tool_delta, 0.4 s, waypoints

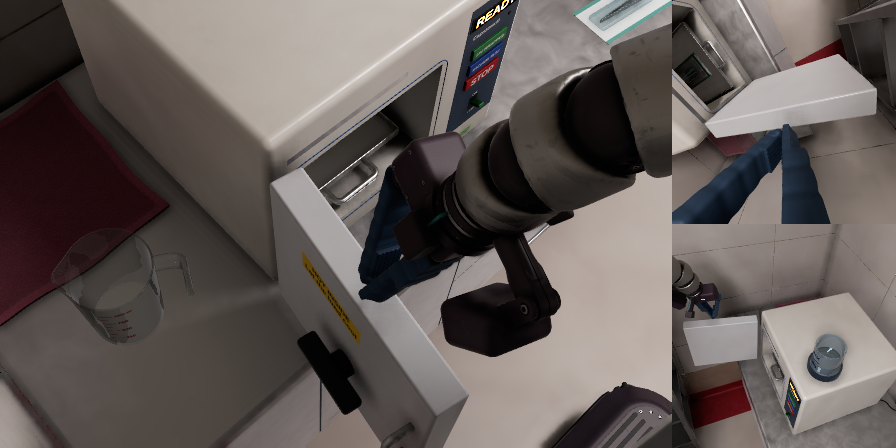R 55 737 354, -35 93 9, 38 23 -90, 0. Camera 2009, 2 87 50, 100 -2 0

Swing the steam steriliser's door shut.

R455522559494502486500
